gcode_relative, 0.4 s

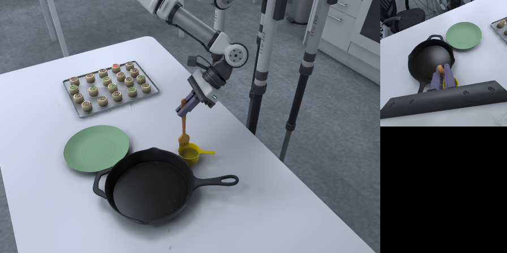R 576 327 965, 71 -13 -69, -18 -98 0, 6. Base. Camera 923 977 1590, -37 -63 -68, -87 50 0

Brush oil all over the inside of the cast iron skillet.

G91 G1 X79.1 Y-21.0 Z8.0 A0.0 B0.2 C0.0 S0.0
